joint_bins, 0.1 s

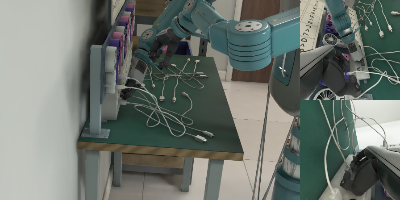R joints 93 9 -138 57 27 13 30, 635 -42 41, 56 4 -83, -7 100 -1, 5, tips 20 32 106, 19 60 107, 7 45 63. L joints 80 32 -81 110 44 -64 13, 529 56 192, 35 20 -92, -49 87 0, 15, tips 17 -26 106, 17 -68 108, 6 -44 74. Torso joints 290. Base. Camera 526 1307 605, 1 -92 -39, -100 -4 6

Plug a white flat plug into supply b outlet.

128 129 129 130 128 127 127 0 127 118 133 126 136 133 128 128 128 128 128 128 128 128 128 128 42 128 128 128 128 128 128 128 128 128 128 128 128 128
